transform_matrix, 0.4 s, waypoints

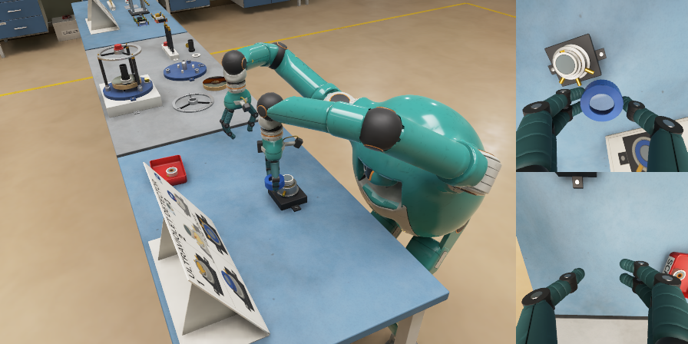R 364 -413 151, -1 0 -100, 99 -15 -1, 50, tips 0 -34 146, 12 33 147, -12 33 147. L 422 -156 121, 0 1 -100, 53 85 1, 47, tips 0 33 145, 12 -31 146, -12 -31 146. Base. Camera 1011 641 861, -45 -68 -58, -81 59 -5
right matrix: 0.149 0.989 -0.010 0.364 0.989 -0.149 -0.002 -0.413 -0.003 -0.009 -1.000 0.151; gripper: 0.050; thumb: 0.000 -0.034 0.146; index: 0.012 0.033 0.147; middle: -0.012 0.033 0.147
left matrix: -0.848 0.531 -0.003 0.422 0.530 0.848 0.015 -0.156 0.010 0.011 -1.000 0.121; gripper: 0.047; thumb: 0.000 0.033 0.145; index: 0.012 -0.031 0.146; middle: -0.012 -0.031 0.146
base: 0.000 0.000 0.000

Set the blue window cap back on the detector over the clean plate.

right matrix: 0.148 0.989 -0.009 0.364 0.989 -0.148 -0.002 -0.413 -0.003 -0.009 -1.000 0.151; gripper: 0.049
left matrix: -0.837 0.547 -0.004 0.393 0.547 0.837 0.010 -0.202 0.008 0.006 -1.000 0.119; gripper: 0.033; thumb: 0.000 0.003 0.135; index: 0.012 -0.006 0.138; middle: -0.012 -0.007 0.139
